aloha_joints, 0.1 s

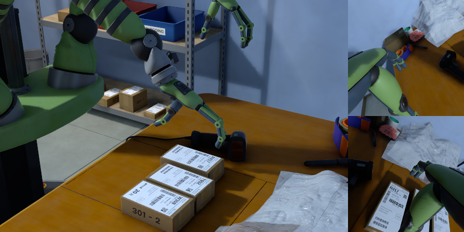R joints -35 38 -22 100 -50 20 59, 691 -80 106, -1 0 -100, 100 -2 -1, 118, tips 15 -50 124, 23 135 126, 6 135 127. L joints -3 9 5 108 -41 34 30, 614 251 262, 0 0 -100, -100 0 0, 118, tips 15 27 141, 23 -110 144, 6 -110 144. Torso joints 351. Camera 1247 -1004 685, -49 76 -43, 84 54 -1
[-0.055, 0.150, 0.095, 1.877, -0.718, 0.599, 0.524, 1.00, 0.015, 0.027, 0.141, 0.023, -0.110, 0.144, 0.006, -0.110, 0.144, -0.605, 0.666, -0.388, 1.753, -0.872, 0.348, 1.026, 1.00, 0.015, -0.050, 0.124, 0.023, 0.135, 0.126, 0.006, 0.135, 0.127, 0.351]

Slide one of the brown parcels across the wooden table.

[-0.055, 0.150, 0.095, 1.877, -0.717, 0.600, 0.523, 1.00, 0.015, 0.027, 0.141, 0.023, -0.110, 0.144, 0.006, -0.110, 0.144, -0.624, 0.740, -0.428, 1.730, -0.886, 0.293, 1.083, 1.00, 0.015, -0.051, 0.124, 0.023, 0.135, 0.126, 0.006, 0.135, 0.126, 0.351]
